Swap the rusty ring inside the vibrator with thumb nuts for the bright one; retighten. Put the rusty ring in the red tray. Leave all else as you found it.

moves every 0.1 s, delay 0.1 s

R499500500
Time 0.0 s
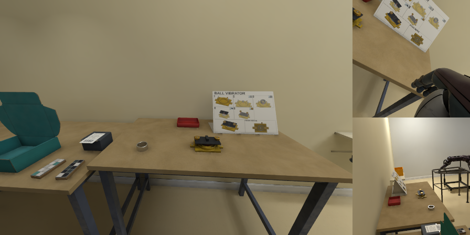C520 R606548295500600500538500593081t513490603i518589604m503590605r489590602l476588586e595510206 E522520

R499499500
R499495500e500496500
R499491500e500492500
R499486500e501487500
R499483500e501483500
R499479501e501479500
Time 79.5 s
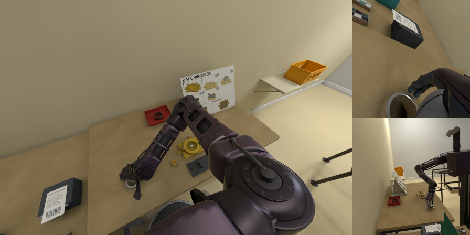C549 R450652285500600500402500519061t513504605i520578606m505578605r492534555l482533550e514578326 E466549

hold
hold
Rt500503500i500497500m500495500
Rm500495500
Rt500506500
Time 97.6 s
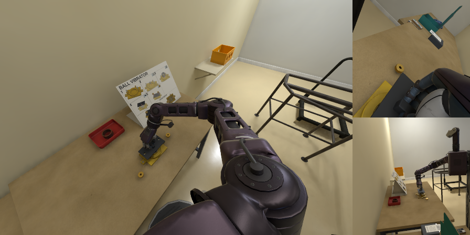C549 R469639324500600500439500421009t513528604i520549605m505549605r491535547l482535543e543581327 E466549

R500505499
R499505499
R499505499
R500505499
R500505499
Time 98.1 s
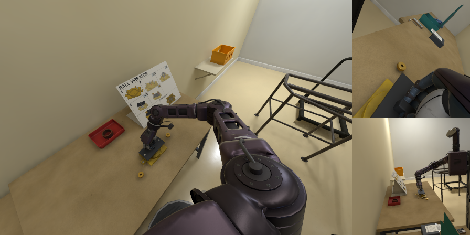C549 R469642324500600500439500421009t513528604i520549605m505549605r491535547l482535543e542582326 E466549

R500505498
R500505498
R500503499
R499501499
hold
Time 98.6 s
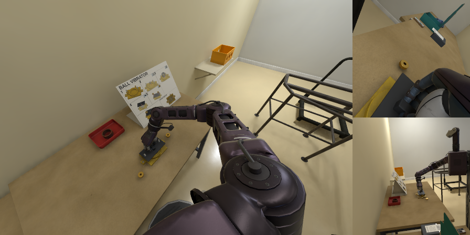C549 R469644324500600500439500421009t513528604i520549605m505549605r491535547l482535543e542583326 E466549

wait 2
R500500499t501509497i499495498m500496498
Rt499500500i500499500m500499500
Rt500498500i500502500m500502500
Rt500496500i500504500m500504500
Ri500504500m500504500
Rm500503500
Ri500503500m500503500r500500503l500499503
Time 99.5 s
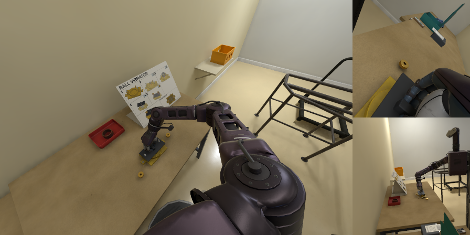C549 R469644324500600500439500421016t513524604i520553605m505553605r491535547l482535543e542583326 E466549

Rr500499503
R500493499t500490500i500511500m500511500r500499506l501498505
R500482500500501500500l500499502
R507477509500502500500r500500504l501498503
R518482524500504500500
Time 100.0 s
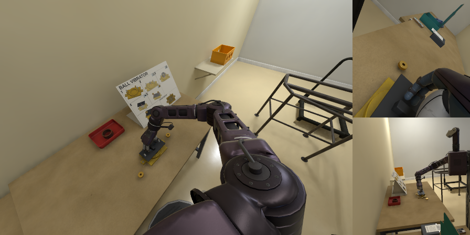C549 R469640324500600500438500421036t513515604i520564605m505564605r491534553l482533547e544581326 E466549

R528490536500505500500i500501500m500501500l501499502
R532496542500506500500r500500501
R531502541500506499500e512493499
R529509538500506499500l500501501e505497500
R523517530501505500500e501503499
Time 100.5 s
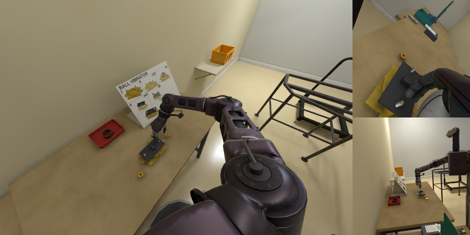C549 R483638342500600499431499427040t513513604i520565605m505566605r491534555l482532549e550577326 E466549

R514525518501503500500e496509498
R506523508
R501512501
hold
hold
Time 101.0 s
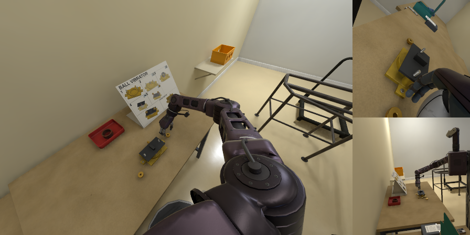C549 R489646349500600500429500430040t513513604i520565605m505566605r491534555l482533550e548580325 E466549

hold
hold
R500509500
R500518500t500505500i500497500m500498500
R499522500t500503500m500497500
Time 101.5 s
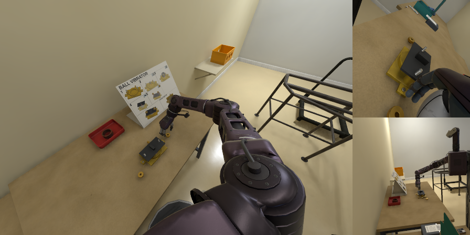C549 R489650350500600500429500430039t513514604i520565605m505565605r491534555l482533550e547582325 E466549

R499519500t500505500m500498500
R499511499t500499500m500500501
R500504499t500499500m500499500
Rm500499500
Rt500504501i500495500m500494500
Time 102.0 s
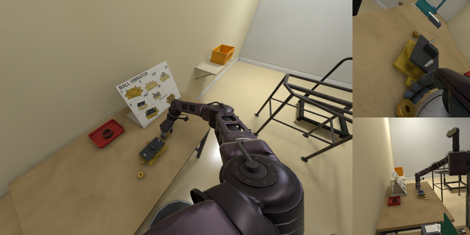C549 R489655350500600500429500430034t513516604i520563605m505563605r491534555l482533550e544585324 E466549

Rm500495500
Rt500504500i500495500m500495500
Rt500505500i500495500m500494500
Rt500505500i500495500m500495500
Rt499500500i500499500m500494500
